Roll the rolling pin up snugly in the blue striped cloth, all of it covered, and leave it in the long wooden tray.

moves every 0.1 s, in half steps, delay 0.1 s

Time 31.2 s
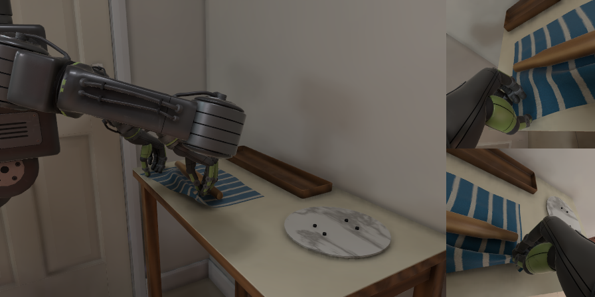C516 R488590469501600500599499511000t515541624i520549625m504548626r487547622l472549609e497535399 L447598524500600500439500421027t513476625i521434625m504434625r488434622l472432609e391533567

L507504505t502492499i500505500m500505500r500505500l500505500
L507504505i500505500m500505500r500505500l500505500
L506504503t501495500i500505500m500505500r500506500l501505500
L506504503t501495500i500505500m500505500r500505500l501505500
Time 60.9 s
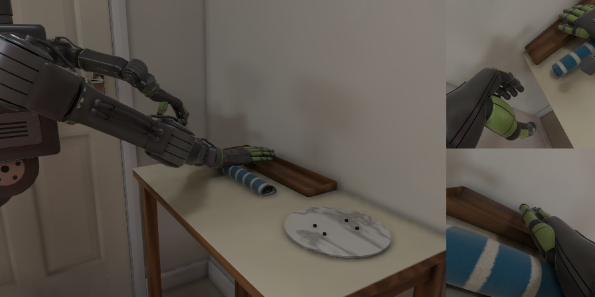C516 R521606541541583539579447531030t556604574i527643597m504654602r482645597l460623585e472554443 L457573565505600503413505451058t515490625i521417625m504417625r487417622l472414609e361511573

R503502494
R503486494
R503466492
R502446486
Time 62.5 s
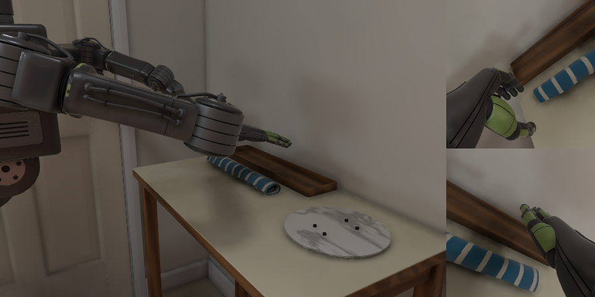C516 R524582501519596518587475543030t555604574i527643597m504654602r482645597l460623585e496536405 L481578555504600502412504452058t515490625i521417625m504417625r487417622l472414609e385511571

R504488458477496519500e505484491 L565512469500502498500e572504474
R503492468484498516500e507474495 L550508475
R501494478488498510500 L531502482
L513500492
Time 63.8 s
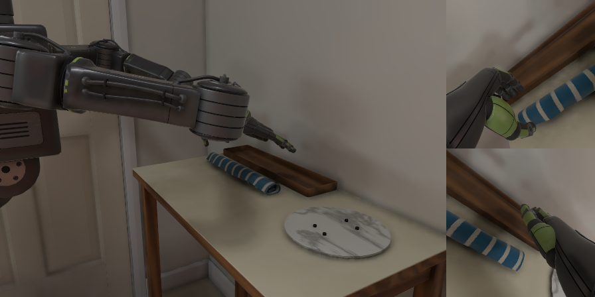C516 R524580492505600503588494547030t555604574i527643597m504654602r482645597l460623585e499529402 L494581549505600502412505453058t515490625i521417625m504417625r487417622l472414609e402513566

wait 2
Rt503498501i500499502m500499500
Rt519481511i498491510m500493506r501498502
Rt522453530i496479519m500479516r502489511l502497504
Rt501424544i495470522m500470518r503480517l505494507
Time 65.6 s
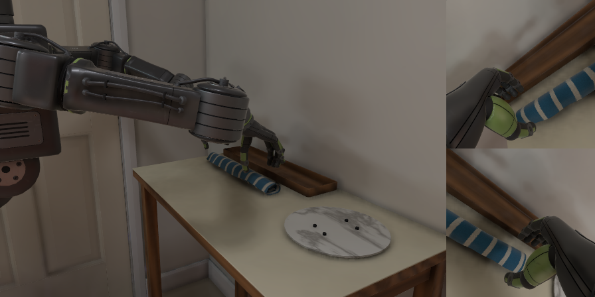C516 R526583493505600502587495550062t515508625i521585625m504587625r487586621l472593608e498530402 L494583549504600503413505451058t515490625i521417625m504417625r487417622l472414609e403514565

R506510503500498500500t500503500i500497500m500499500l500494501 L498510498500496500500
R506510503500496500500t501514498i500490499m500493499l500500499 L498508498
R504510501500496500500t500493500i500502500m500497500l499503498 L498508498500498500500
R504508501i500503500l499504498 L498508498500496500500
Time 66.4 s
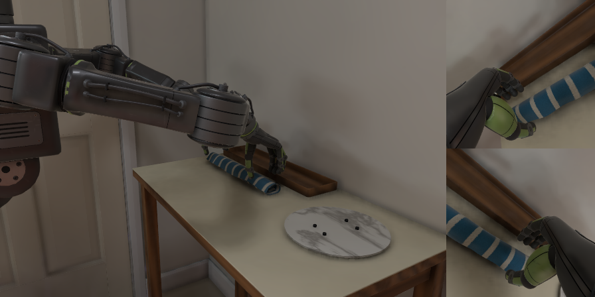C516 R528588494504600502584495554056t515511624i521583625m504582625r487583621l474581611e498532403 L494588549504600503416505447058t515490625i521417625m504417625r487417622l472414609e404517565

R502524500l499504498 L498526498500498500500
R500530500l499504498 L498530500
R498532500l499504498 L498532500
R498526500l499504498 L498526498
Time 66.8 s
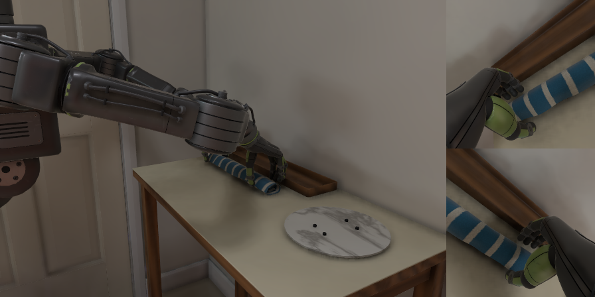C516 R529594495504600502584496554057t515511624i521583625m504582625r487583621l473582611e497535404 L494595549504600503416505446058t515490625i521417625m504417625r487417622l472414609e405520564

R496516497l499503498 L498514498
Rl499503498
Rl499503498
Rl499504498
Rt500505500i500495500m500495500r500495500l499504498 Lt500495500i500505500m500505500r500505500l500505500
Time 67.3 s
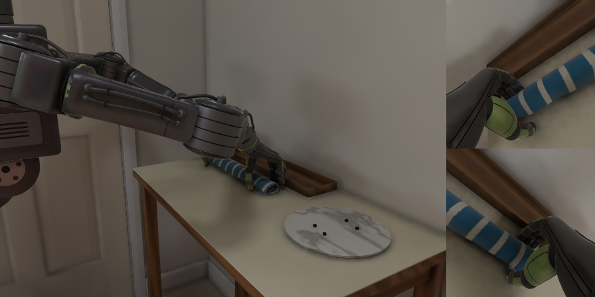C516 R529597495504600502584496554056t515511624i521583625m504582625r487583621l473582611e496537405 L494597548504600503416505446058t515490625i521417625m504417625r487417622l472414609e405522563

Rl499504498
Ri500495500m500495500r500495500l499504498 Li500505500m500505500r500505500l500505500
Rt500505500i500495500m499495500r500495500l499504498 Lt500496500i500505500m500505500r500505500l500505500
Ri500495500m499495500r500495500l499504498 Lt500496500i500505500m500505500r500506500l500505500
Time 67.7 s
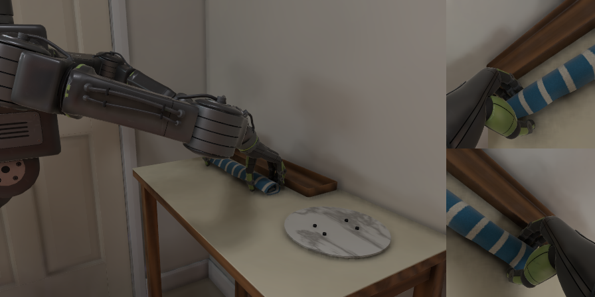C516 R529597495504600502584496554048t515514624i521578625m504577625r487578621l473582611e496537405 L494597548504600503416505446049t515485625i521422625m504422625r487422622l472420609e406522563

Rt499504500i500495500m500495500r500495500l499504498 Lt500496500i500505500m500505500r500506500l500505500
Rt500505500i500495500m500495500r500495500l499508498 Lt500496500i500505500m500505500r500506500l500505500
Ri500496500m500495500r500495500 Lt500496500i500505500m500505500r500506500l500505500
Rt500505500i500496500m500495500r500495500 Lt500495500i500505500m500505500r500506500l500505500
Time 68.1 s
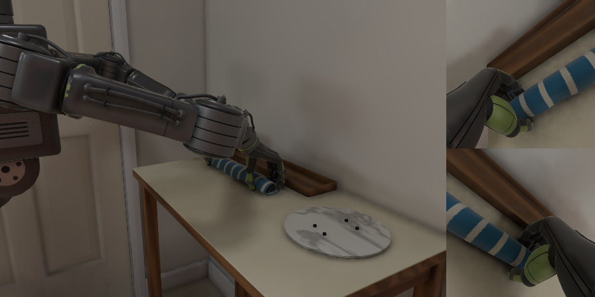C516 R529597495504600502584496554038t515518625i521571625m504571625r487571621l473586610e496537405 L494597549504600503416505446038t515481625i521428625m504428625r487429622l472426609e406522563

Rt500505500i500496500m500495500r500495500 Lt500495500i500505500m500505500r500506500l500505500
Rt500505500i500496500m500495500r500495500 Lt500495500i500505500m500505500r500506500l500505500
Rt500505500i500496500m500495500r500495500 Lt500495500i500505500m500505500r500506500l500505500
Rt500506500i500496500m500495500r500495500 Lt500495500i500505500m500505500r500506499l500505500
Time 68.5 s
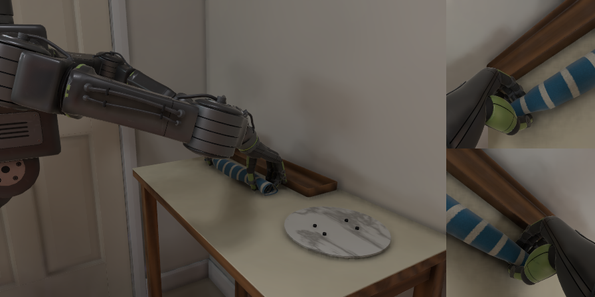C516 R529597495504600502584496554029t515522625i521566625m504565625r488565621l472590609e496537405 L494597548504600503416505446027t515475625i521434625m504434625r487437622l472432609e406522563

Rt500506500i500495500m500495500r500495500 Lt500494500i500505500m500505500r500507499l501505500
Rt500506499i500495500m500495500r500495500 Lt500493500i500505500m500505500r500507499l501505500
Rt500506499i500495500m500495500r500495500 Lt500497499i500506500m500506500l500505500
Rt500506500i500495500m500494500r500495500 Li500506500m500506500r501502499l500505500
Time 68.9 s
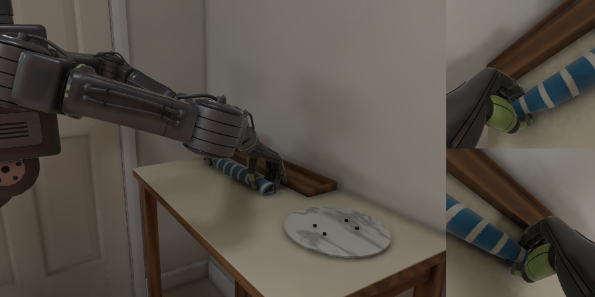C516 R529597495504600502584496554018t515527625i521561625m504559626r488559622l472590609e496537405 L494597548504600503416505446022t515476626i521439626m504439626r487441623l473439609e405522563

Ri500495500m500494499r500495500 Li500507499m500507499l500505500
Rt500506500i500494500m500493499r500495500 Li500508499m500507499l500505500
Ri500493499m500493499r500495500 Li500508499m500508499l500505500
Rt500503499i500492499m500493499r500494500 Lm500508498l500505500
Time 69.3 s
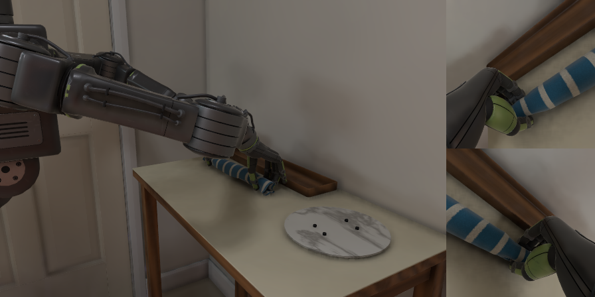C516 R529597495504600502584496554014t515527625i521558626m504555626r488554622l472590609e496537405 L494597548504600503416505446022t515479625i522443627m504443627r488442622l472445609e405522563

Ri500492499m501492499r500494500 Lt500492499i499504499m500504498l500506500
Rt500508498i500495498m501497498 Lt500486498i499507498m501505497
Rt500514497i499493497m501497497 Lt501481497i499509497m501506497r500501500
R498500498t501519496i499491496m500496497 Lt501478496i499511496m501507497
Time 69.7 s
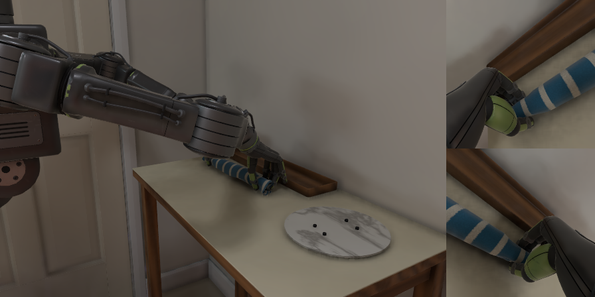C516 R529597495504600502584496554012t515527625i521555626m504552626r487548622l472590609e496537405 L494597548504600503416505446021t515480626i522444627m504444627r488442622l472451609e406522563

hold
R500496498 L500494498r500502499
R500478498t501516496 L500478498
R500456500e507476497 L498456498
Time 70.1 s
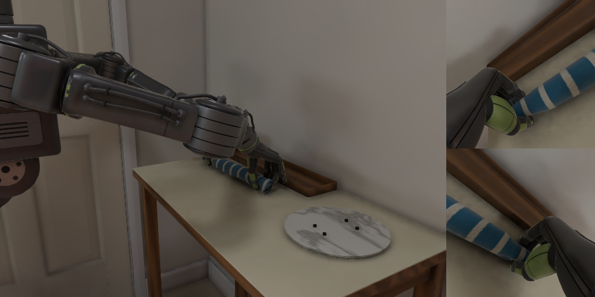C516 R529597494504600502584496554010t515529625i521556626m503553626r487548622l472590609e496537404 L494597548504600503416505446021t515479626i522444627m504444627r488442622l472451609e406522563

R498440500e508468497 L498440500r500501500
R496436497e508468497 L498436498
R498444498t500506498i500495498m501497498l501489500 L498446498
R500458500t500511497i499493498m501496498l501477500 L498460498m500508496
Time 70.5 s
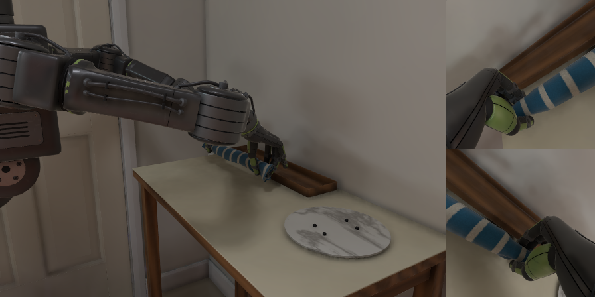C516 R529585495504600502584495554010t515529625i521556626m503553626r487548622l472590609e498531403 L494585548504600503416505446021t515479626i521444627m504444627r487442622l472452609e404516565

R498478500t501515496i499491497m501495498l500468499 L498478500r500502499
Rm500495498l500471499
hold
hold
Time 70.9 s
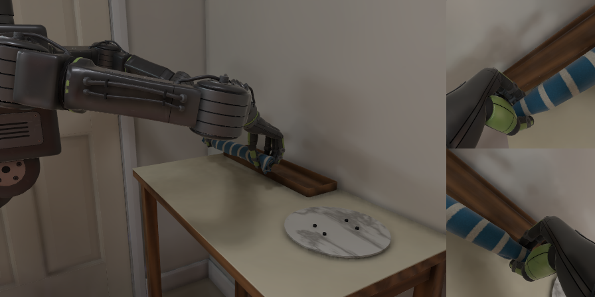C516 R529581495504600502584495554010t515530625i521556626m504552626r487548622l471554609e498529403 L494581548504600503416505446021t515479626i521444627m503444627r487443621l472452609e403514565

hold
hold
R517498509 L517496509
R539498522m501494497 L539496522
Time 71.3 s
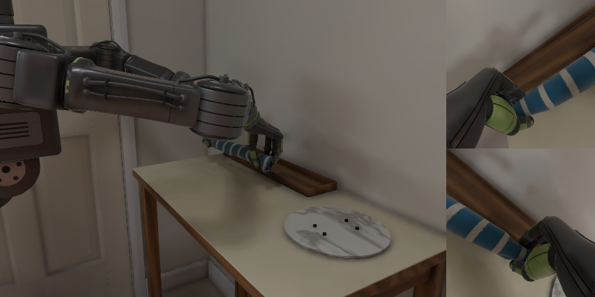C516 R529581495504600502584495554010t515529625i521556626m504552626r487548622l473549609e498529403 L494581549504600503416505446021t515479626i521444627m503444627r487443621l472452609e403514565

R560500535 L560498535
R573500543 L573500541r500501500
R575498543 L577498543
R573498543 L575498541
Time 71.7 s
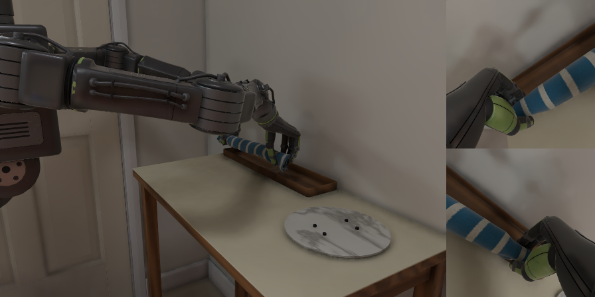C516 R546582504503600502584496554010t515529625i521556626m504552626r487548622l473549609e496529417 L511582558503600502416504446021t515479626i521444627m503444627r487443622l472452609e414516558

R563506539502500498500 L564504535
R550516531 L551514528
R530530518 L532528517i499512496
R511542508 L513542506
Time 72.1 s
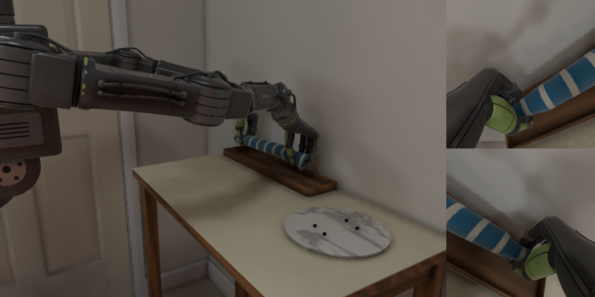C516 R557585510503600502584496554010t515530625i521556626m504552626r487548622l473549609e491529431 L522585564503600503416504446021t515479626i521444627m503444627r487443622l472452609e423519551

R498544500 L500542498
R491536495 L493536493
R487526492 L489528490
R483518491 L487520490r500502499
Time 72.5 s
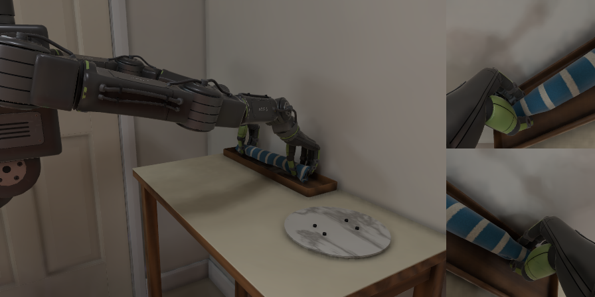C516 R557594510504600503584495554010t515530625i521556626m504552626r487548622l473549609e487533437 L522594565504600503416505446021t515479626i522444627m503444627r487443622l472452609e425525548

R487508494 L489508492
Ri499490497
L498498498
hold
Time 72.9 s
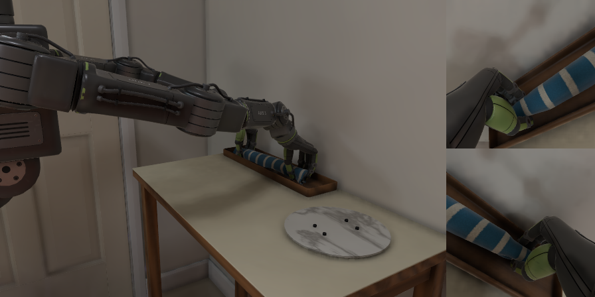C516 R556596510504600503584495554009t515531624i521557627m504552626r487548623l473549609e488535434 L520596564504600503416505446021t515479626i522444627m503444627r487443621l472452609e424526549

hold
Rt501512497i499491497m500496498r500500499l499501501 Lt501480496i499510497m501506497r501500500l500498500
Rt501502499i500502499m500507500r499511501l497511502 Lt500489498i499498499m501496499r500492501l498490502
Rt500489500i500515500m500518500r499523502l497524502 Lt500502499i500484500m500481500r500481501l498473502
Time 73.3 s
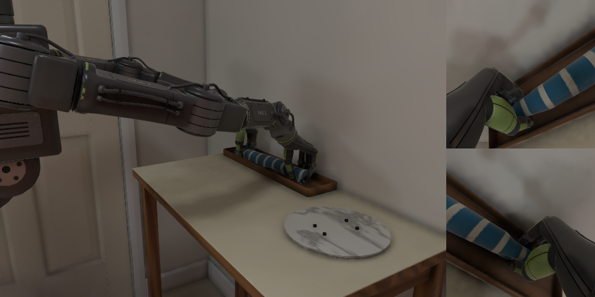C516 R556596510504600503584495554009t514531624i521557627m504552626r487549622l472550610e488535435 L521596564504600503416505446021t515479626i522444627m504444627r487443622l472451609e424526548

Rt501482500i500527499m500530500r500528501l501530500 Lt500509499i499480499m500477499r500478500l500471500
Rt501479500i500522498m500523499r501519499 Lt500513499i499482498m500482498
Rt501482500i500512499r502508498l502512498 Lt500508499i500487498m500490498r500491499
Rt500483500i500502499m500513499r501506498l501505499 Lt500503500l501494499
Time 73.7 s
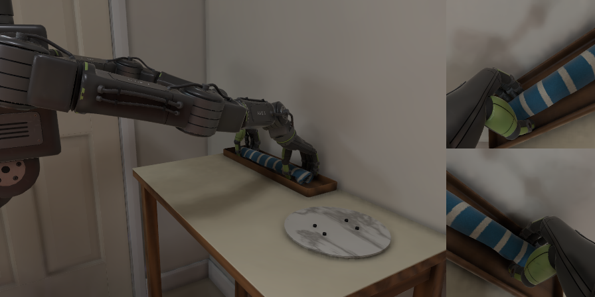C516 R555596510504600503584495554045t515517623i521582625m504572625r487577623l472581610e488535434 L520596564504600503416505446051t515487624i521422625m504420625r487420622l471420610e424526548

Rt500486500m500514499r500505499 Li500497500m500498500l501496499
Rt500487500i500499500m500516500
Rm500517500
R504492499m500519500 L498494500
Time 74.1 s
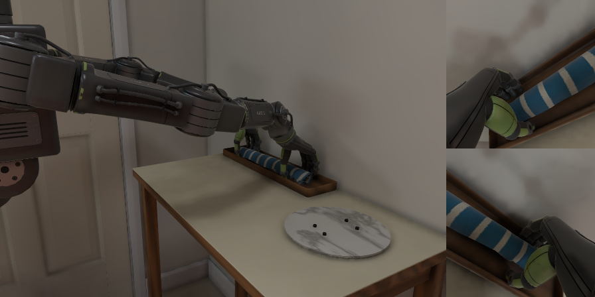C516 R555596510503600503584496554053t516510623i521581625m504574625r487581622l472583610e488535435 L520596564504600503416505446054t515487625i521419625m504419625r487418622l472417609e425526548

R504476499t499493501m500519499r500501500e507484493 L500476500t500502500
R506454499t499494501m500520499e514472490 L500454500t500501500
R506430499t499493500m500514500r500499500l500499500 L498440498
R504420499t500506500i500497500m500501500r500491500l500492500 L493438495
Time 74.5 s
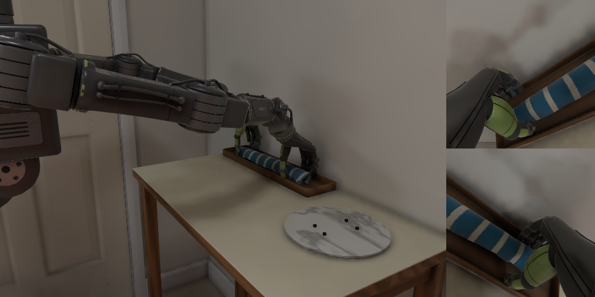C516 R554592509503600502584496554060t515504624i521581625m504578625r487582622l472583610e490533432 L521590564504600503416505446055t515488625i521419625m504418625r487418622l472416609e424523549

R495424493t501517500i500493500m500496500 L483440490
R476434482t502526498i500489499m500492499 L468448481
R446450466t500503500i500503500m500504500r500505500l500504500 L446456470
R426460453r500508500l500508500 L425462459
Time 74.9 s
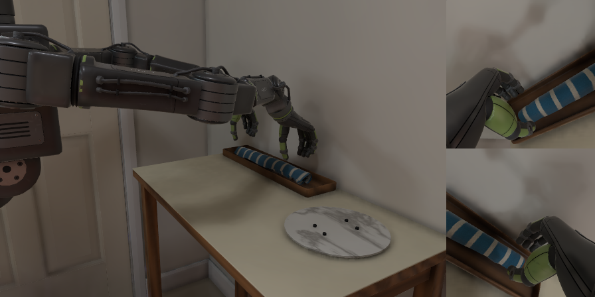C516 R549577506504600503584495554036t516523624i521573625m505574625r487574622l472577610e496526420 L514577560504600503416505446055t515488625i521419625m504418625r487418622l472416609e416514557

R418464450e519486424 L418466454
R420468452t500495500e513486437 L420472452
R426474455e508490445 L425476457
R437480463e505488462 L436480465
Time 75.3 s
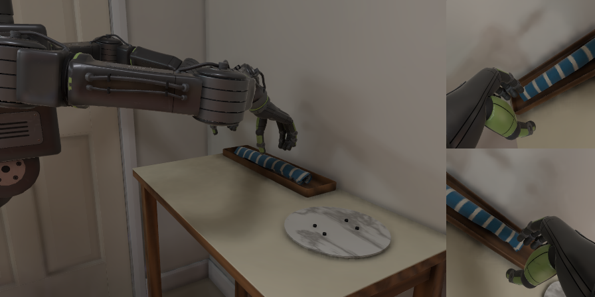C516 R534571498505600503584494554053t515513624i521581625m504581625r487581622l472584610e499524408 L499571551505600503416506446055t515488625i521419625m504418625r487418622l472416609e406509563

R455484473e503490476 L453486473
R472488482 L472492484e485490506
R487494490 L487494492
hold
